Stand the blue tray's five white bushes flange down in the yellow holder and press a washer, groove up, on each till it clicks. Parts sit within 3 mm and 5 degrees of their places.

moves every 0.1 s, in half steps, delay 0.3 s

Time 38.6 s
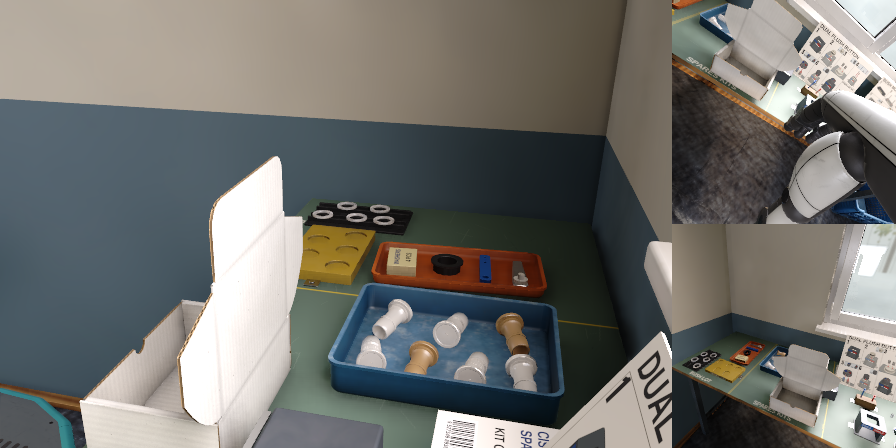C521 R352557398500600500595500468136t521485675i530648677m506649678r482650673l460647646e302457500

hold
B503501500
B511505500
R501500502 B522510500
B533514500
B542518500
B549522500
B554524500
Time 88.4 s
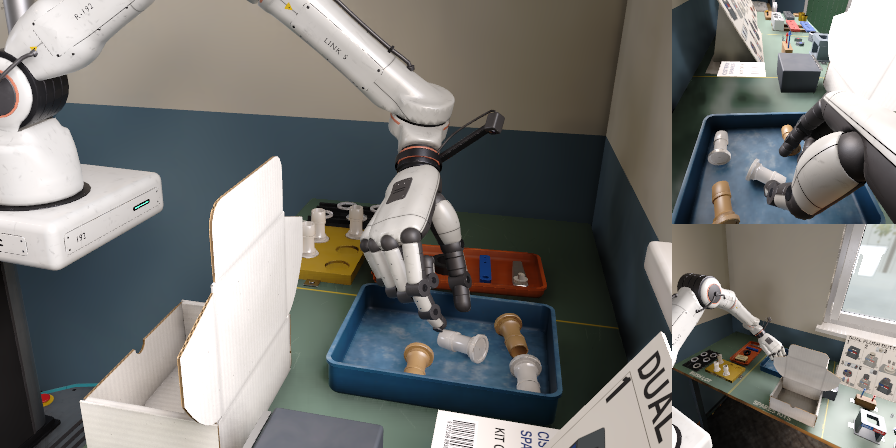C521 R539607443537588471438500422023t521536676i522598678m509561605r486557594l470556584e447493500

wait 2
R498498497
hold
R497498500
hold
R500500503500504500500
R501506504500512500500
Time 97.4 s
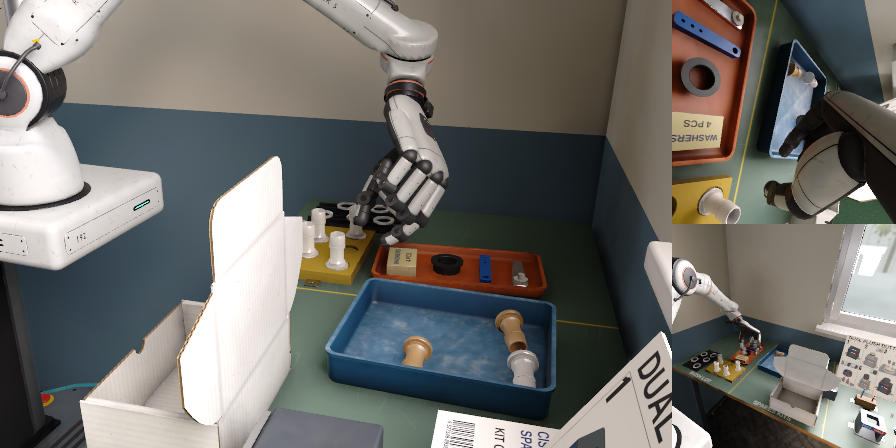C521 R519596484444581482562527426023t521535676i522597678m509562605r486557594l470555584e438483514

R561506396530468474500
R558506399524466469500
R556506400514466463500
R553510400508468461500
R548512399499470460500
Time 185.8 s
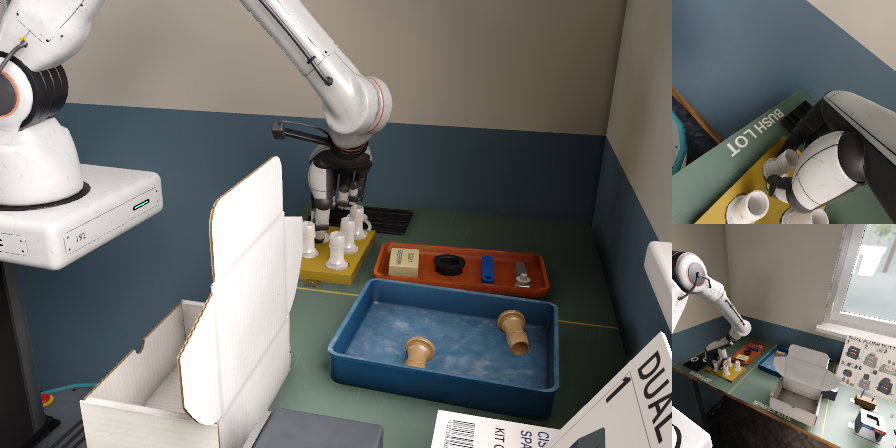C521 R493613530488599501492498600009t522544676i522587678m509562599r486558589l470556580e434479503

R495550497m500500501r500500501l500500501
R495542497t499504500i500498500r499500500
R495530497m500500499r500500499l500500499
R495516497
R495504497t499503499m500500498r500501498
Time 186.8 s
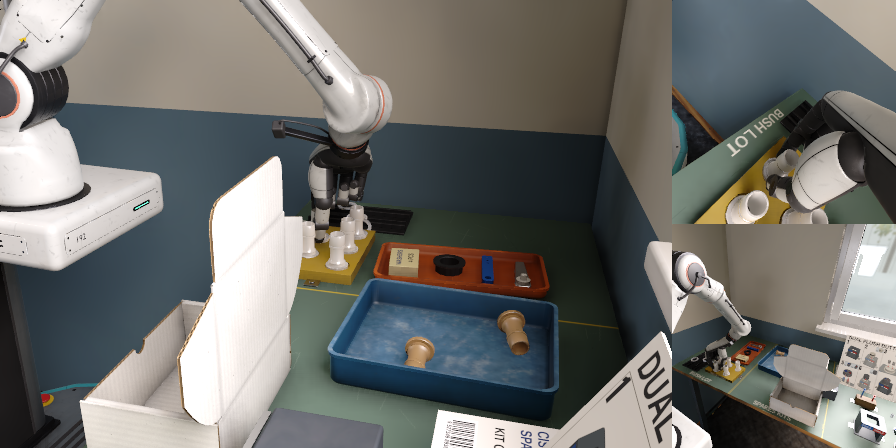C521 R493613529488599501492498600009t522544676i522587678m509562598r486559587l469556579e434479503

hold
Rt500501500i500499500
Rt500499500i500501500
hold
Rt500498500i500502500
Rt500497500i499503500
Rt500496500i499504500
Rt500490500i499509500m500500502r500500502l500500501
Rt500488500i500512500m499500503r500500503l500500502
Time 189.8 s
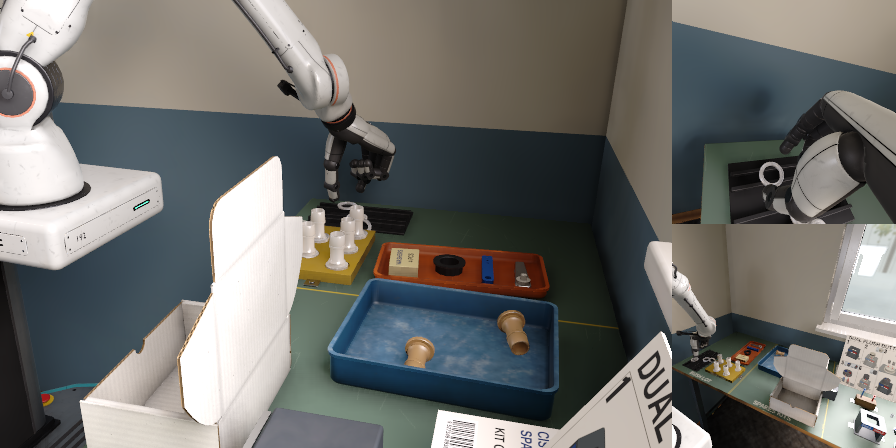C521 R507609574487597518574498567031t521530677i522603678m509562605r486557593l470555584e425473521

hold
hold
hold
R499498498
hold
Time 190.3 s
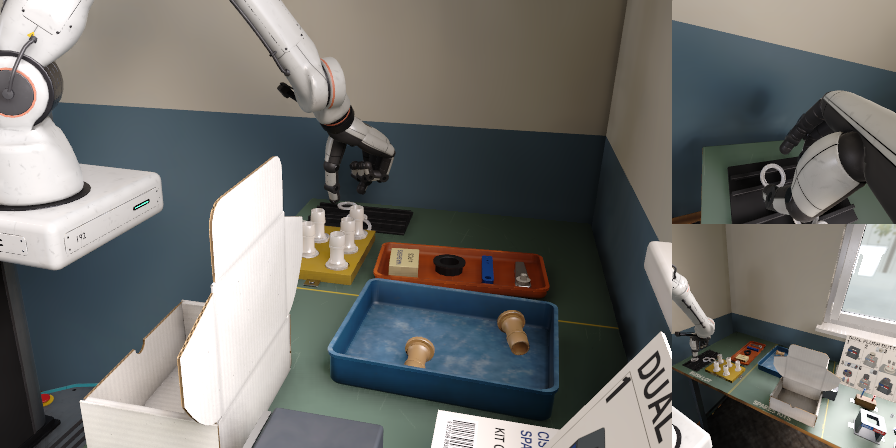C521 R507611575488597519576497565031t521530677i522603678m509562605r486557593l470555584e425473521

hold
R499516498
R499532498
R499532498
R499520498
R499508498
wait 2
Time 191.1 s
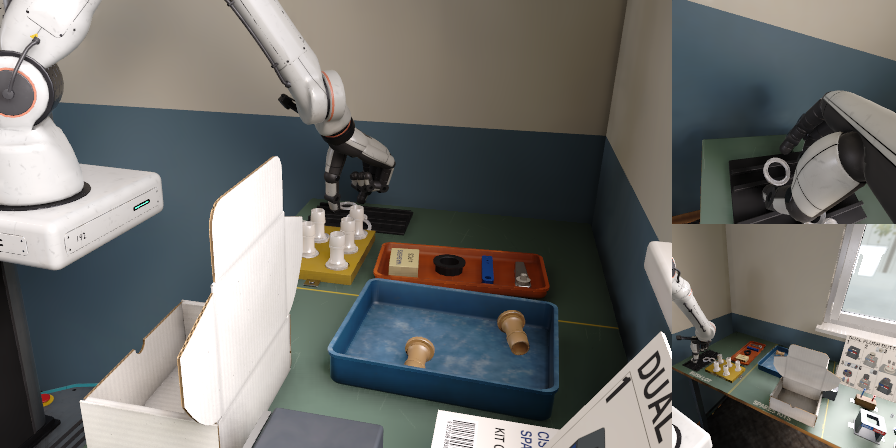C521 R508616575487597519576497565031t521530677i522603678m509562605r486557593l470555584e429475522

Rt499505500i499494500
hold
Ri500494500
R497504500t499505500i500493500
Rt499506500i500493500
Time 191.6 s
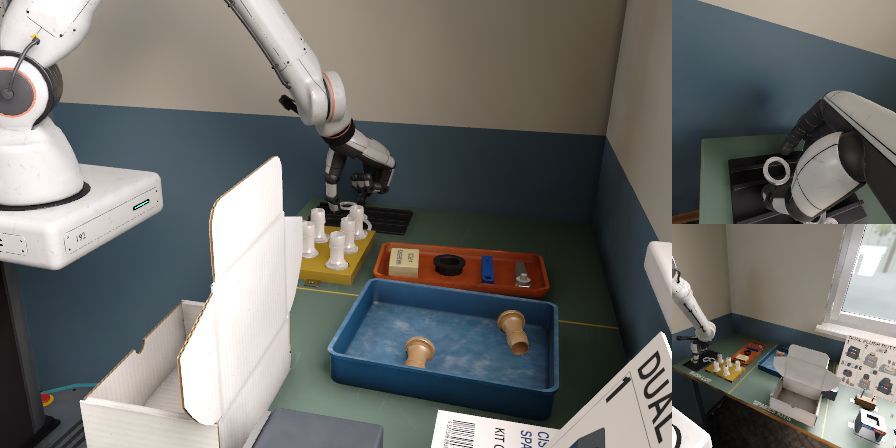C521 R508617575487597519576498565030t522530677i522602678m509562605r486557593l470555584e429476522

Ri500493500
Rt499507499i500493499
Rt500508499i500498499
Rt500506499i501494499
Rt500510498i501491498m500500497r500501498l500501498
Rt500514497i501487497m500499495r500500496l501500496
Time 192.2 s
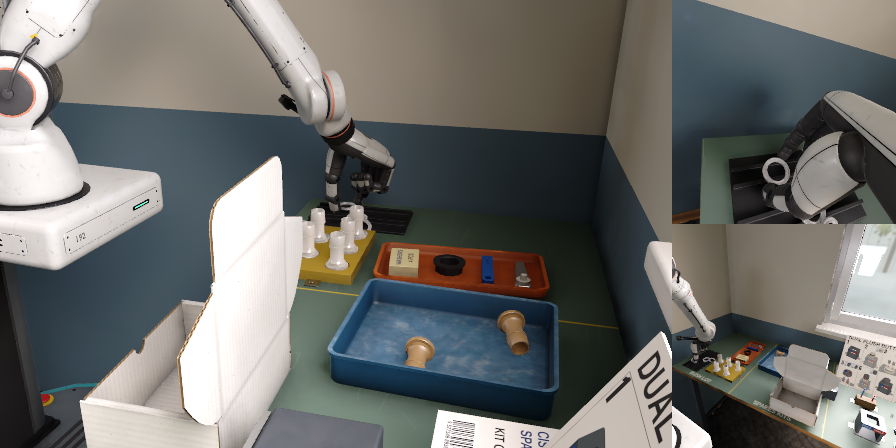C521 R507616575487597518576498565024t522532677i521592679m509562605r486557593l470555584e429476522

Rr500500496l501501496
Rm500500495r500500496l501501496
Ri502489497m500500495r500500496l501501496
Rr500500496
Rm500500496r499501496l500501497
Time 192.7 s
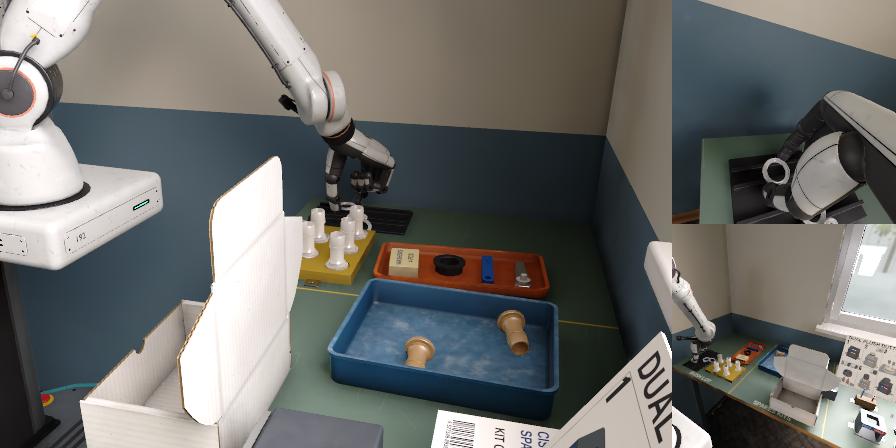C521 R508616575487597518576498565022t522533677i521590678m509561601r486557590l470556581e429476522

Rm500500496r499501496l500501497
R498486491
R499452476502504499500m500500496r500501497l500501497
R499432450502508499500t501511498i501490497m500501497
R498436420502508499500t501510499i501491498m500501497r500502498l500501498
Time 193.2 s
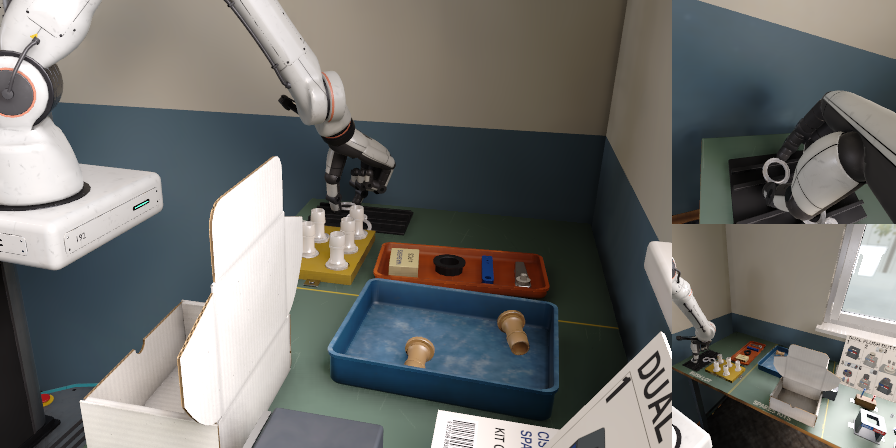C521 R508616575487597518576498565021t522533677i522590678m509562595r486557584l470557576e429476522

R498454397500508500500t501511498i501490497m500502498
R498462390498508501500t501512498i501489497r499502499
R496468388498506501500r499502499
R495474387498504501500
R495480384
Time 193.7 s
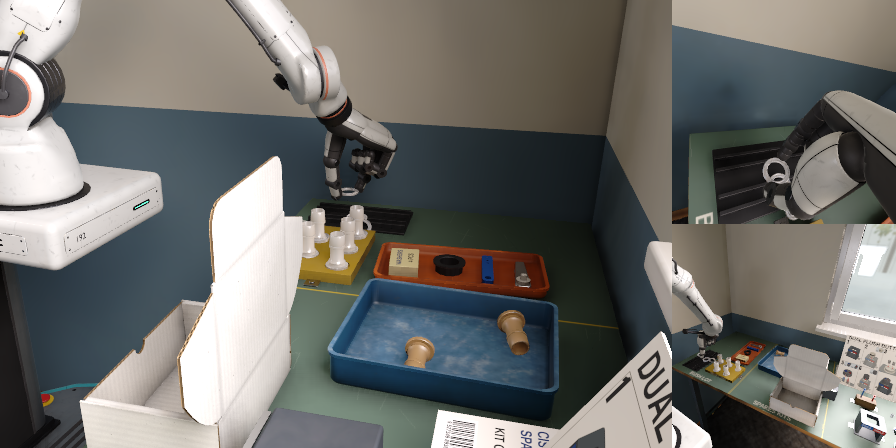C521 R508604562490597520579496561022t521533677i522590679m509563590r486559580l469559572e419468514

R495484384500502503500
R496496394
R494510418498500504500
R495516448498498504500
R497508477
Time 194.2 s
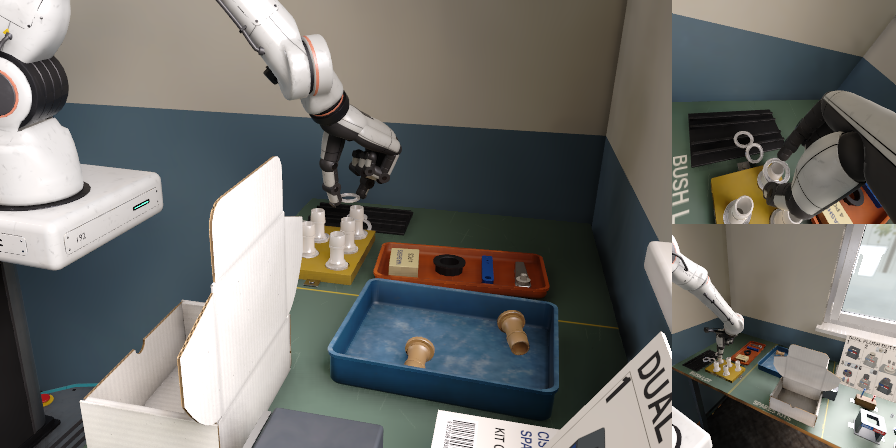C521 R508596529491597521582495556022t521534677i521590678m509564589r485561580l469559572e414466504

Rt501511498i501490498
Rt501508499i501493499m500500501l500500501
Rt501506499i501494499m500499503r500499502l501499502
R500506500i501493498m500499504r500499503l501499503
R501522502499500498500m500499504r500499503l501499503
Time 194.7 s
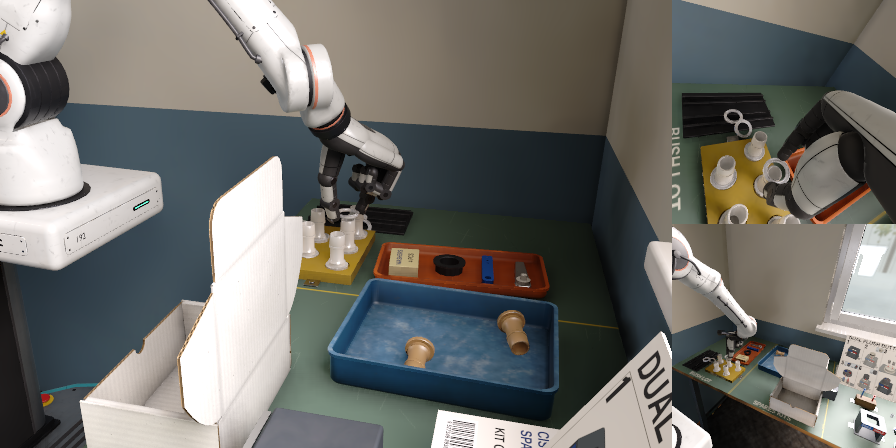C521 R507599517489597521582497557022t521534677i521590678m509564589r485561580l469559572e416467499

R501534502
R498536501
R500536500
R497536500
R497532500
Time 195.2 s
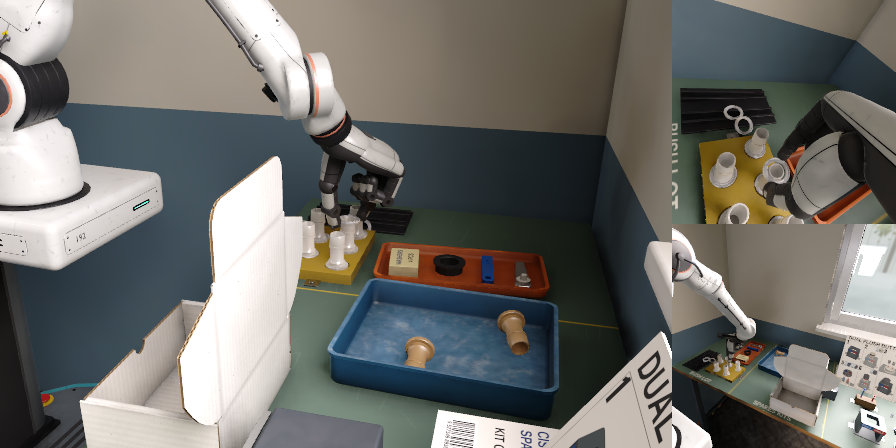C521 R508603517489597520582497557022t522533677i521591679m510562593r486560583l469558575e419469499

R499526498
R499516498
R497506500
Rt500507499m499500501r500500501l501500501
Rt500508499i501492498r500499500l501500500
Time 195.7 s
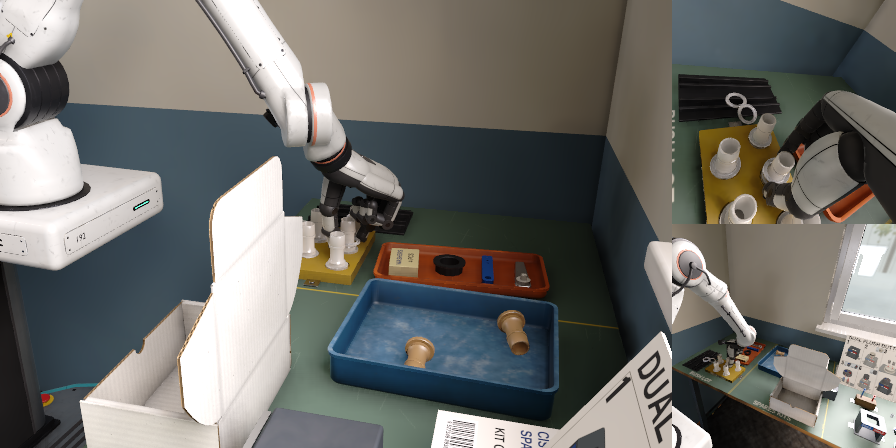C521 R508613517489597520582497557022t522533677i521591679m510562594r486560583l469558576e425473497

Rt500509499i501491498m500501499r500500498l501500499
Rt500505499i501495499m500500499r500500499l500500499
R497502500500500500500t500499500i500501500l500500501
Rm500500501r500500501l500500501
Rt500498500i500501500
Rt500497500i500502500
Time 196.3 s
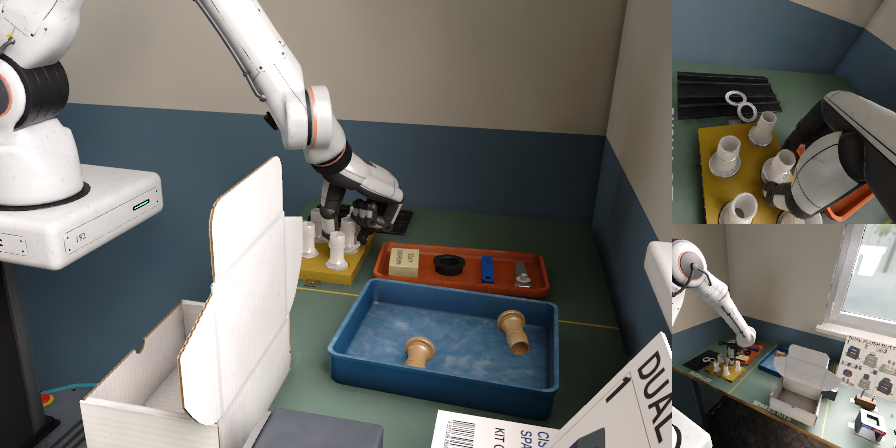C521 R508613517489598519582498557022t522534677i522591679m509563593r486559583l469558575e425473497

Rt500496500i500503500
Rt499493500i499508499m500500503r500499503l500500502
Ri500506499l501498504
Rt498494500m500500503l501498504
Rm500500503r500500503l501498504
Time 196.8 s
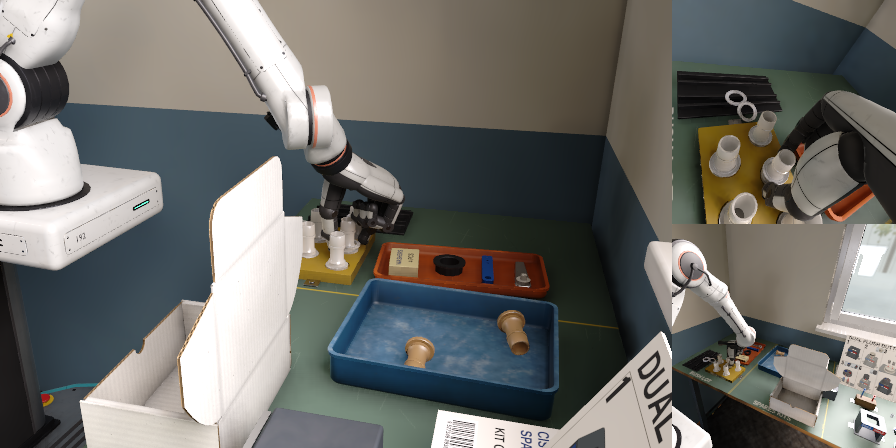C521 R508613517489598519582498557025t523532677i522594679m509563594r486559584l469558576e425473497

R494498499m500500503l501499504
R492494499m500500503r500500503
R490492500t498498500m499500503r500500503l501500502
Rt500503500m499500503r500500503l500501502
Rt500505500m500500503
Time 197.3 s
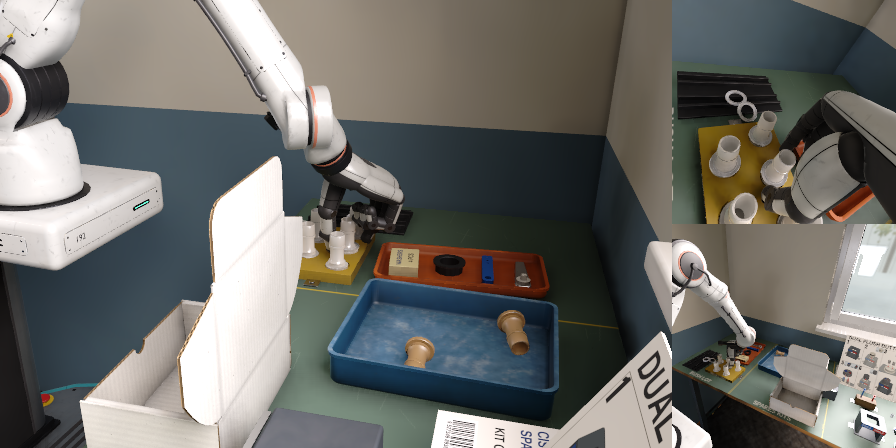C521 R508613517489598519582498557033t522527676i522600678m509563599r486558589l470555582e425473497

R499498498t501506500m500500503r500499502
Rm500500503
Rt500503500
Rt500504500i499496500
Rt500509500i500490500
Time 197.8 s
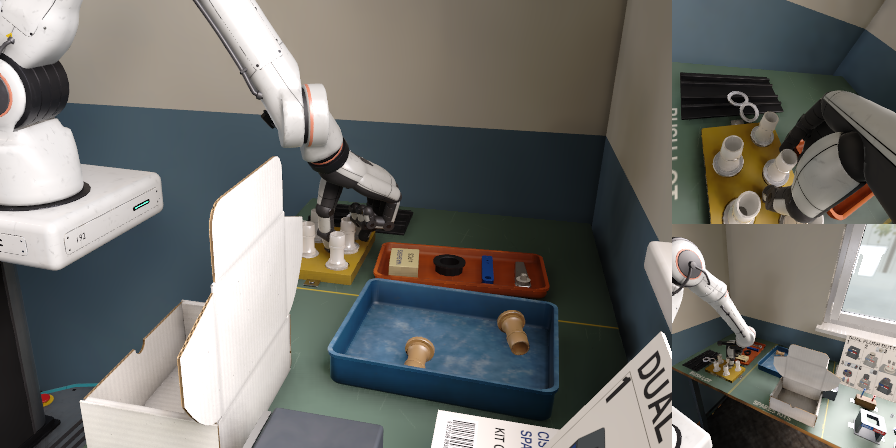C521 R507612517489598519582498557030t521530676i522601678m509562603r486558593l469556585e424472497

Rt500511500i500489500
Rt500503500i500498500m500500499r500500499l501500499
Rt500502499i500499499m500500496r500500496l501500496
Rt500504499i500497499m500500495
R500504500m500500495r500500496l500500496
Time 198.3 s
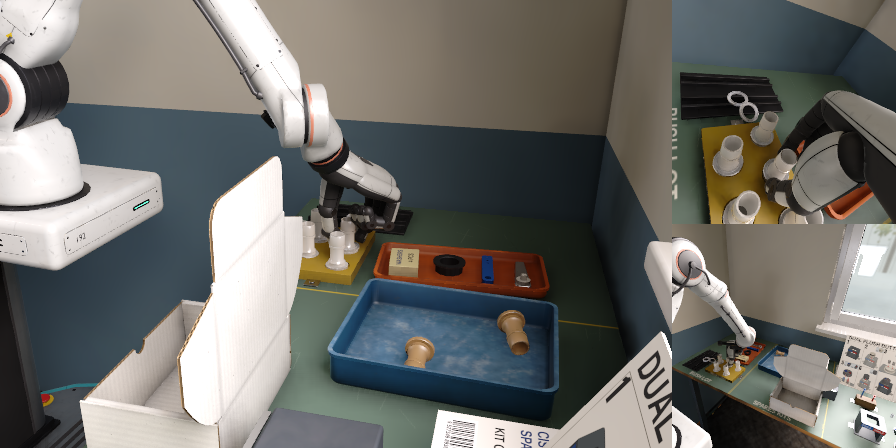C521 R507612517489598519582498557015t521540677i522591678m509562605r486557594l470556585e424472497

R499514498m500500496r500501497l500501497
R499522498r500501497
R497528500m500500498
R497536500l500500499
R497544502
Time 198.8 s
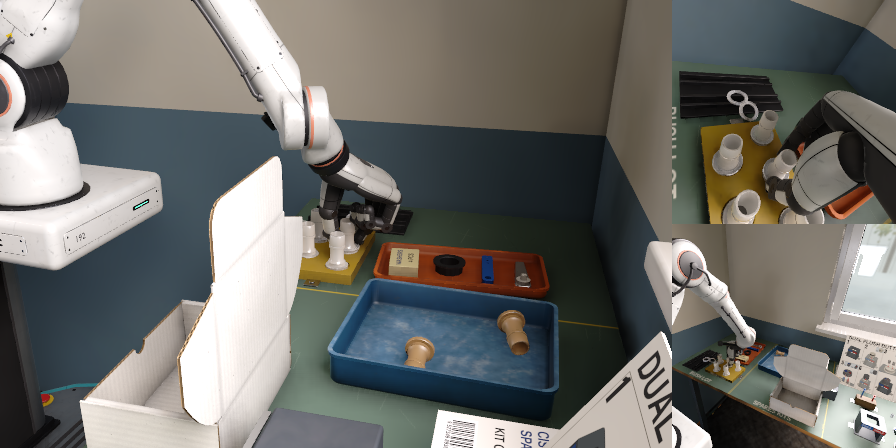C521 R507613517489597520582498557013t522541676i522589677m509562598r486558588l470557579e425473497

R495548504
hold
R494540502
R494528502
R494516502
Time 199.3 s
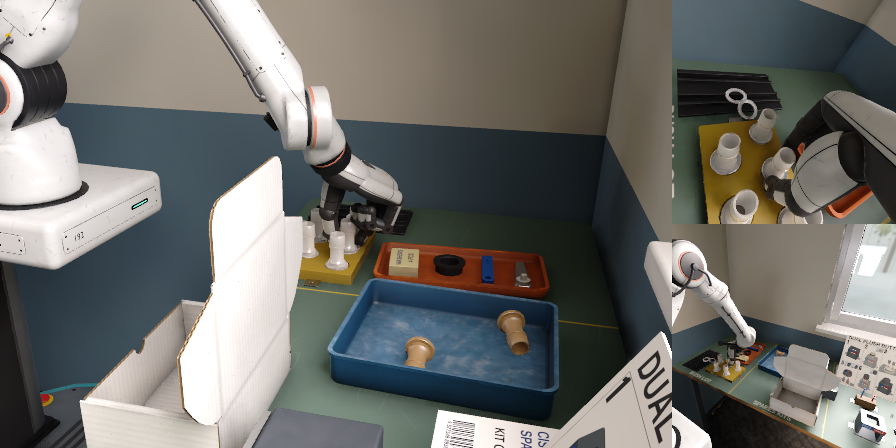C521 R507614516488598518583499556013t524541675i523589677m509562597r486558586l469557578e426473497

R494504502
R495498504
hold
hold
R497502500
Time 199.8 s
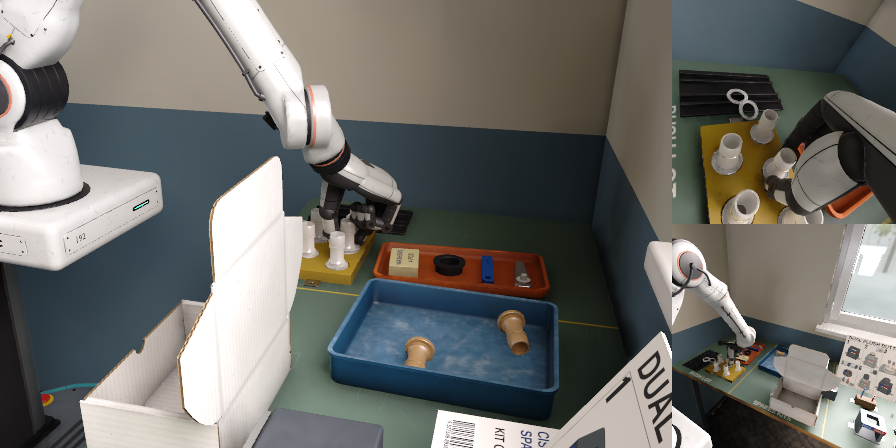C521 R507613516489598519582499557013t523542676i522589677m509562597r486558586l469557578e425473497

hold
R497500500t500501500i500501500l501500500
R497496500t499496500i499506501m500500503r500500503l501500502
R497494500t499490501i499512501m500498505r500499506l501498504
Rt499489501i499512501m500498506r500499507l501498504
Rt500492500m500499504r499500503l500499503
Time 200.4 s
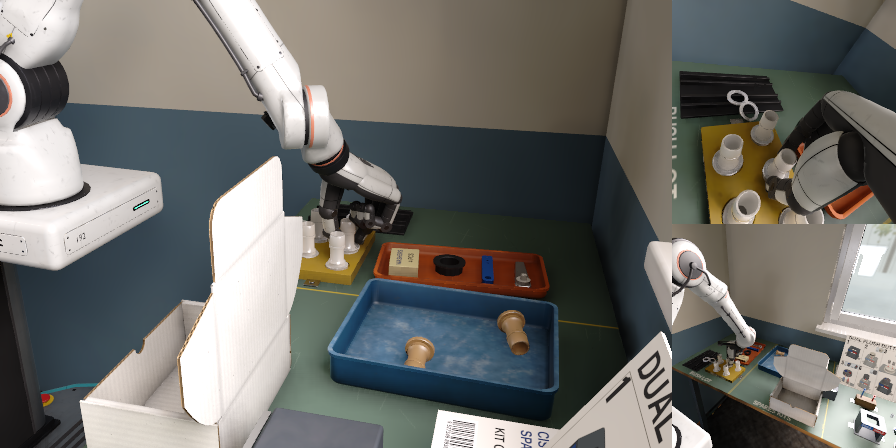C521 R507613517489598519582498557013t522542676i522589677m509562597r486558586l469557578e424473497

Rm500501503r499500502l500500502
Rl500501502
hold
R497498500t500508500i500493500
R497494500t500512500i500487500
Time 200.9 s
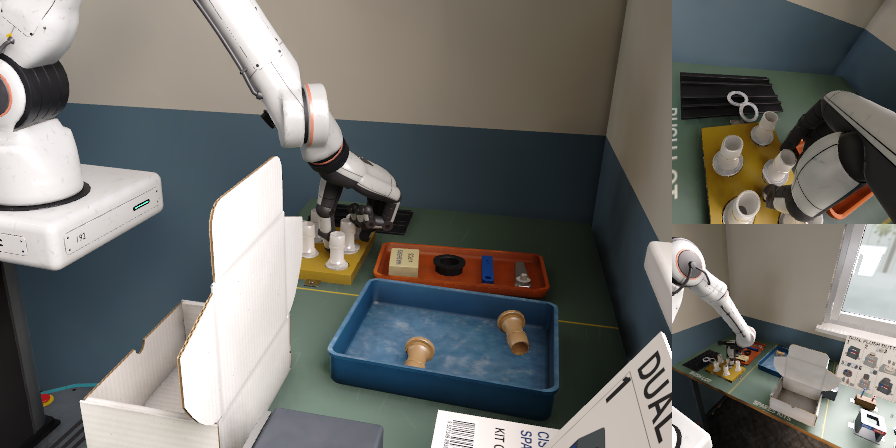C521 R507612517489598519582498557030t521530677i521602678m509560604r486557593l470555583e424472497

Rt500512500i500487500
Rt500503500i500493499
Rt500503500
Rt500501499i500496499r500500499l500500499
Rt500502499m500500497r500501496l500500497
Rt500499500i500501500m499500501r501500500l501500500
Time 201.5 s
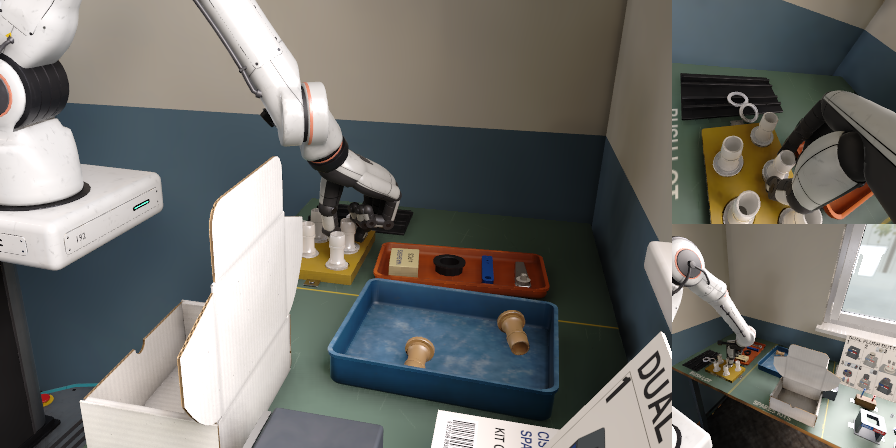C521 R507612517489598519582498557013t521542677i521590679m509561605r486557594l470556585e423472497

Rt500502500i500499500m499500499r500500499l501500500
Rm500500497r500501497l501500498
Rt500503500r500500496l500500496
Rt500503500i500498500m500500496r500500496
Ri500498499m500500496r500501497l500501497
hold
Rm500500499l501501500
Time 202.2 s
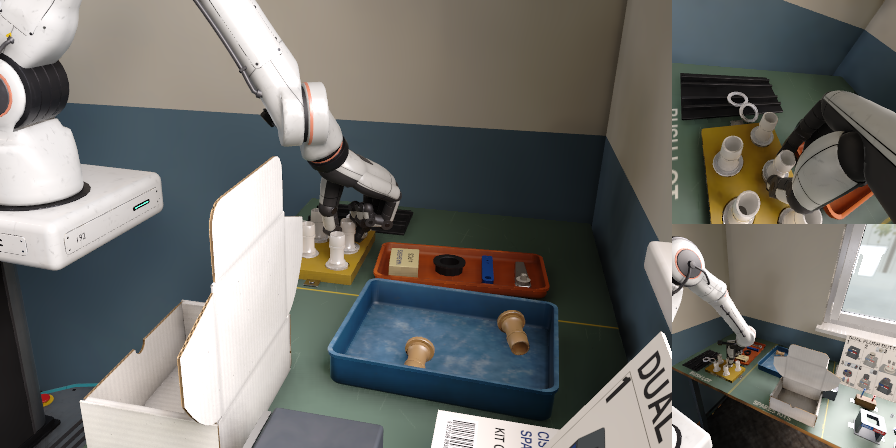C521 R507612517489598519582498557010t521543676i522587678m509562602r486558590l470556582e423472497

R497504500t500502500i500499500m500500501r500500501l501500501
R499518498m500500502r500500502l500499502
R499526498m500500502l500499502
R497532500t500501499m500500502r500500502
R496540501m500500502l501500501
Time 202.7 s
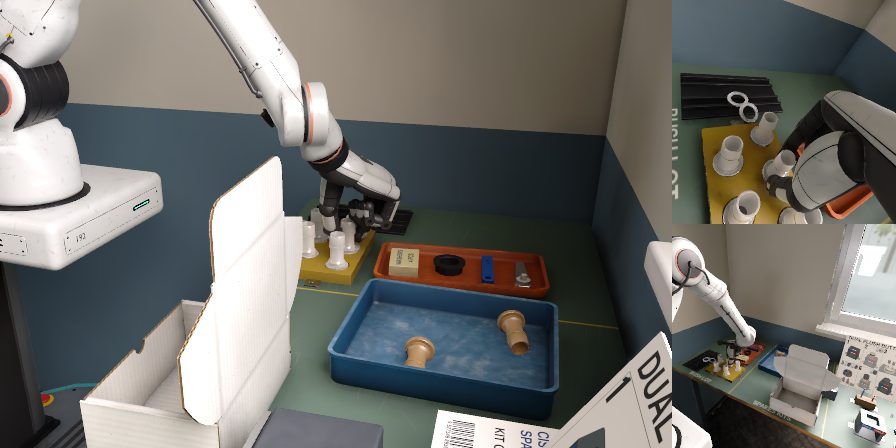C521 R507612517489598519582498557009t521544677i522587678m509562598r486558587l470557579e424472497

R494548499t498502500i499501501l501500501
R494550499t498505500i499499500
Rm500500498r499500499l500500499
R493544501m500500497r499500497l500501498
R493532501m500500497l500501497
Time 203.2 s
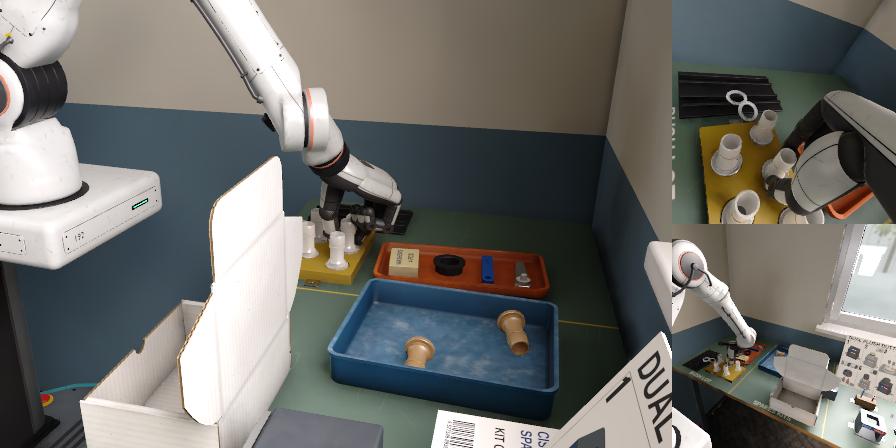C521 R507613517490597520582497557010t524542676i523585677m509562601r486558590l470556581e426473497

R493518501m500500498
R494506499
R494502499
Rr500501499
R497502500t499502500i500499500r500501500l501500500
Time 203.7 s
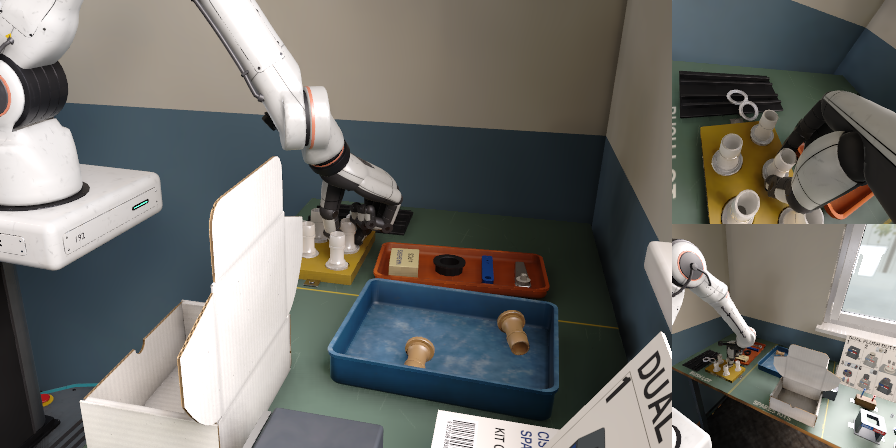C521 R507613517489598519582498557010t523543677i522586677m509562598r486558587l469557579e425473497

Rm499500501r500500501l501500501
Ri500499500m499500502r500499502l501499502
Rt500501500m500500501r500500501l500500501
Rt500500499i500499500m501500499r500501499l500500499
Rt500499500i500501500r500501498
Rt500498500i500502500m500500499
Rt500497500i500503500
Rt500496500i500504500
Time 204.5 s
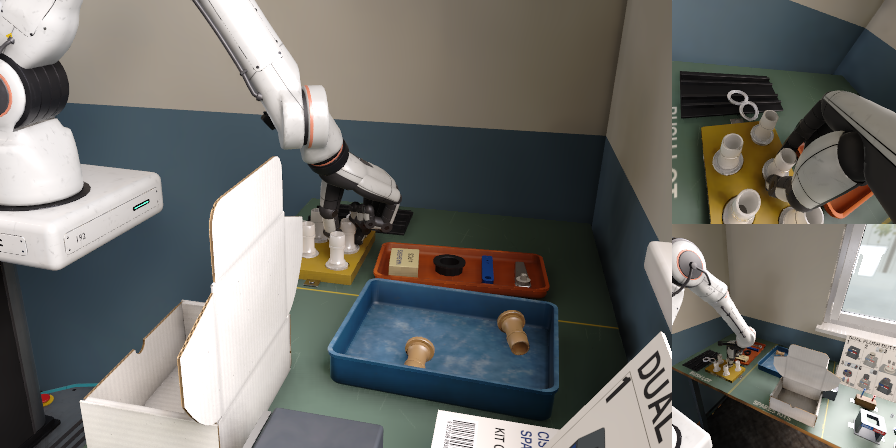C521 R507613516489598519582498557010t523543677i522587678m510562598r486559587l469557579e424473497

Rt499490500i499510500m500500503r500499502l500500502
Rt499488500i499511500r500498504l501499503
Rt498489500i499507500m499499505r500498504l501499504
Ri500502500m499500503r500500503l501499503
R497480500m499500503r500500503l500500503
R497444500
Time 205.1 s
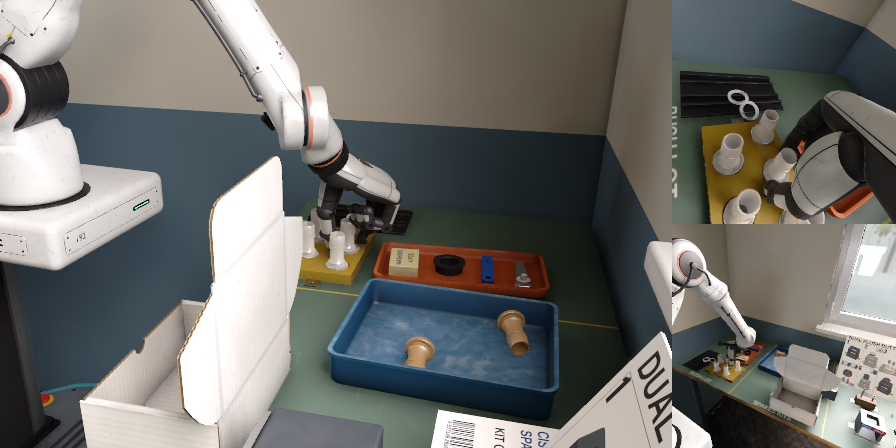C521 R507613517489598519582498557023t522536676i522597678m510562601r486557589l469556580e424473497

R495414507t500503500m500500502
R492406519496500501500t500504500r500500501
R494418528t501504500
R498438532501500502500t500502500
R500460526506500501500
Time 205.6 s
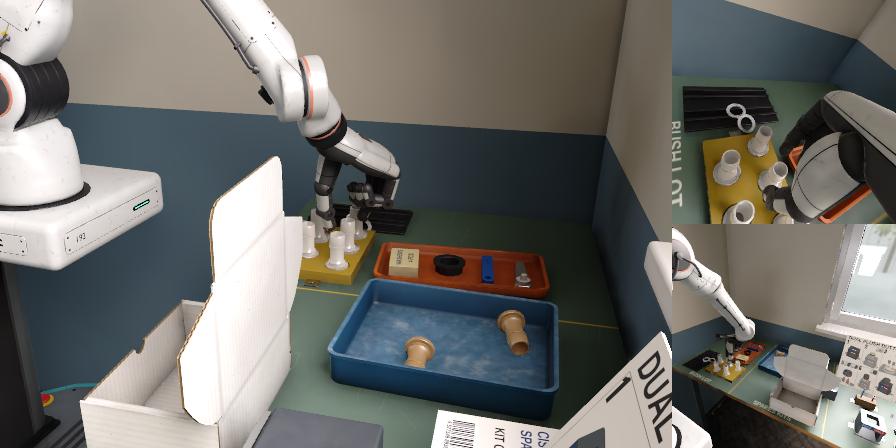C521 R506600518490598519582498557029t521530676i522600678m509561605r486557593l469556585e417468499

R500482513
hold
hold
hold
Rt500499501i499502501
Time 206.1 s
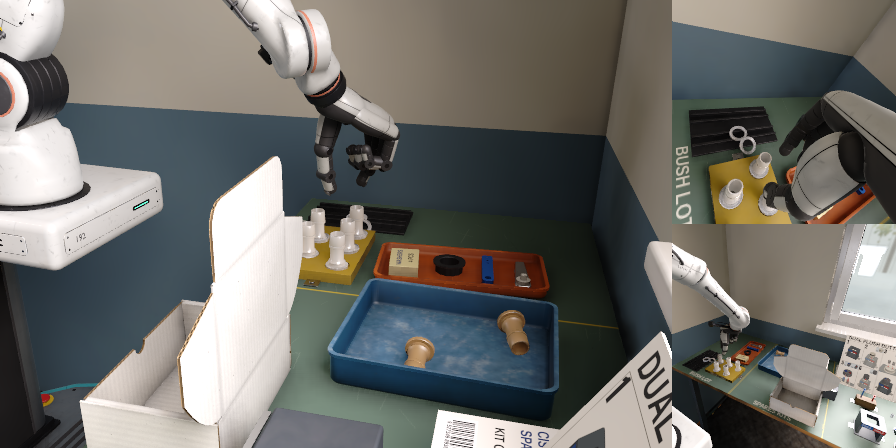C521 R506589524490598519582498557026t521533676i522600678m509561605r486557594l469556585e408463503

Rt500489502i499514502
Rt500472503i499527502
Rt501464500i500539498
Rt501465496
Rt500478496i501519496
hold
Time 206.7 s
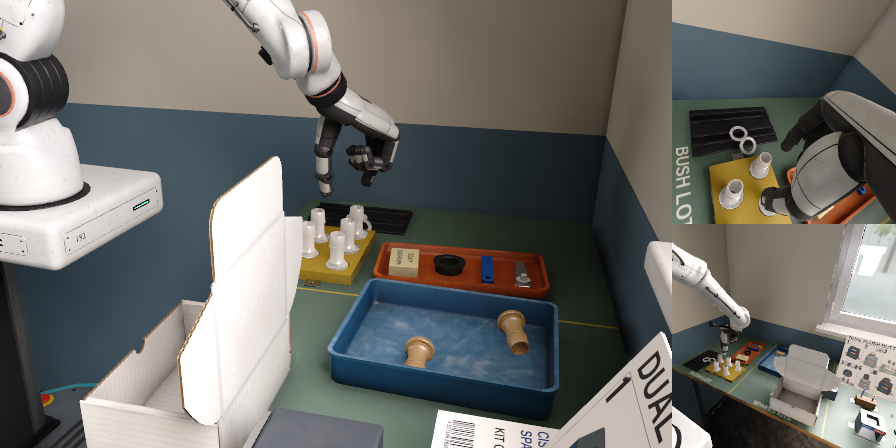C521 R506589524489597520582498557038t521526678i521610680m509562605r486557594l469556585e408464503

hold
hold
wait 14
R503490513510512515500t500510502i500488502
R507482525520524532500t500515502i500483502
R512480529521528540500t500514501i500485501
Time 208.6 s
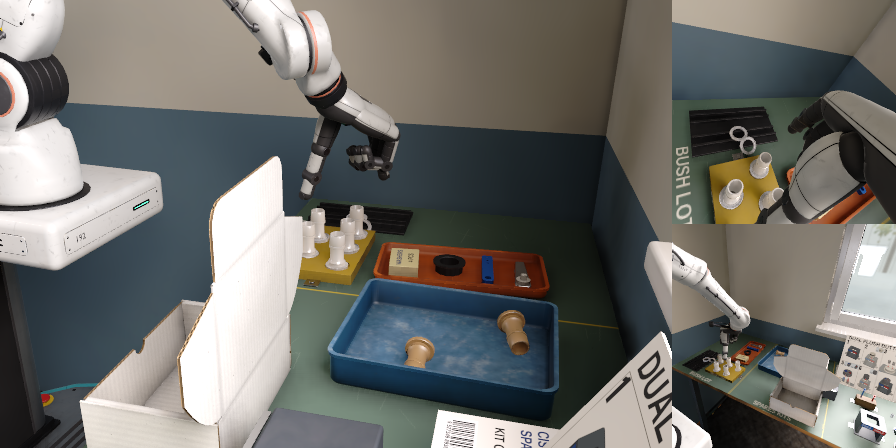C521 R506589524489597520582498557099t521485675i521648676m509562605r486557594l469556585e408464503

R512480529519530541500t500509500i500489500
R512482531518532542500t500508499i500489500
R510484533516532543500t500510500i500489500
R512486534513532543500t500510500i500489500
R512490534509532541500t500511500i500489494
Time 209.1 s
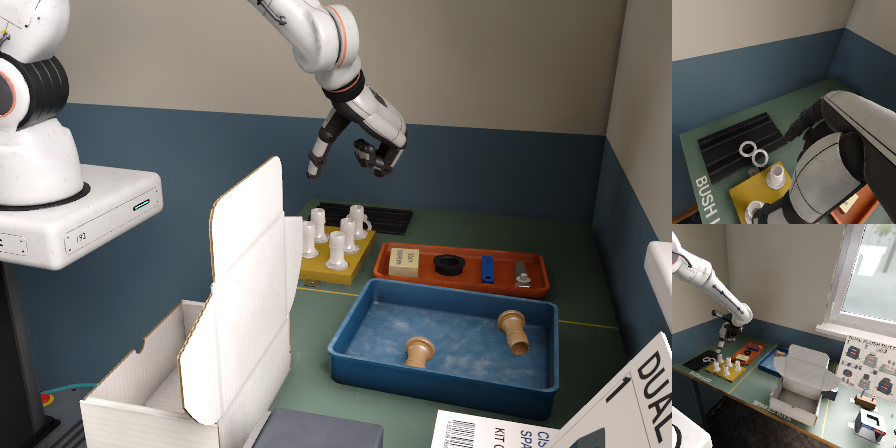C521 R507585530472589535590512542074t521500677i522630678m509562605r486557594l469556585e414466503

R512494534506534543500t500509500i500488487
R509498534505536545500t500508497i502488480
R508502532503536543500t500509491i502490485
R508504532501536543500t501510482i502490492
R508506527499536541500i501490499
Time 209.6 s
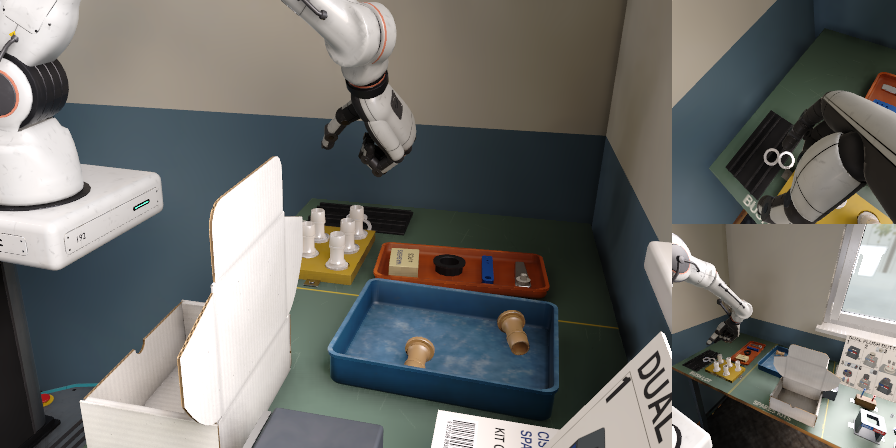C521 R510581541453566558586549515047t521517677i522608671m509562605r486557594l469556585e423471504

R507508525496536541500t501505487i501489500
R506508523495536542500t501509494i500495500
R504510522494536541500t501511497i500495499
R504512522491536540500t501509499
R505510519491536540500t501506500
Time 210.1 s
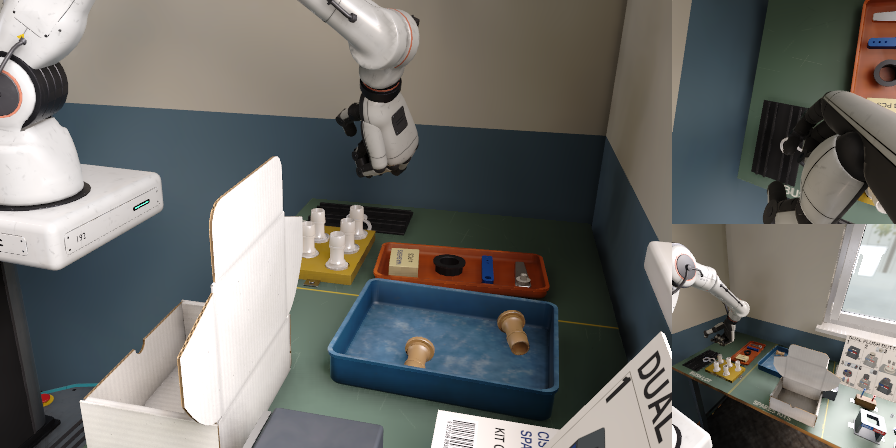C521 R513582551453546575560579488025t523530658i525591657m509561605r486557594l469556585e429475507

R502510516490538539500t500504500i500499500
R501512514488538540500t500503498i501493497m500500498r500501498l501500499
R500512513487538538500t500500499i500499500m500501500r500501500l501500500
R500512510484538538500t500501500
R499512508484538538500t501508498i501494498m500500499r500500498l500500498
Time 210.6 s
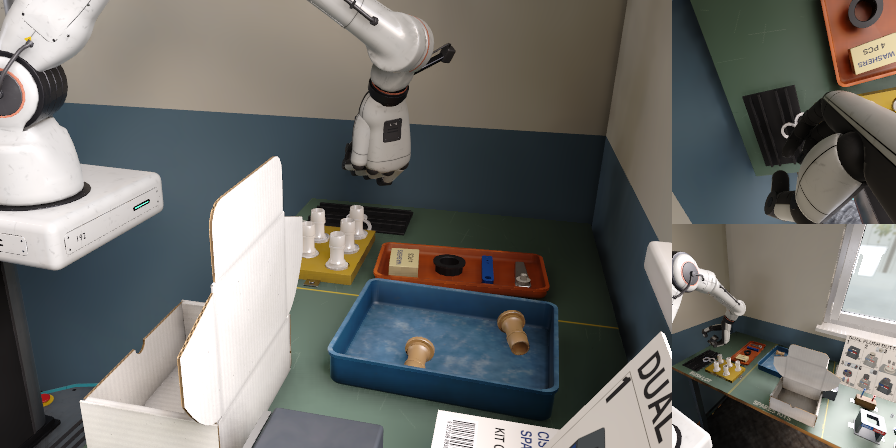C521 R515585557467537587517593467010t524543655i525587657m509561605r486557594l469556585e435479509

R498514507484538538500t500502501i500501500m500500501r500499500l500499500
R497514505483536536500t500501501l500500501
R494512505482536535500
R492512503480538536500
R492512499480538536500
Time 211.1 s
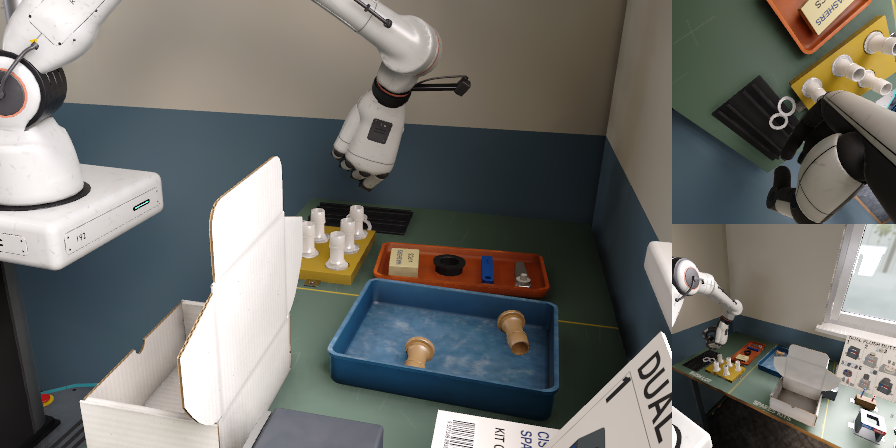C521 R516589560486542590469585456002t525549653i526582655m509562604r486557592l470555583e439483512

R490514497480538536500
R490516497479536534500
R491516495479536534500
R488516491477536536500
R487516490477536536500
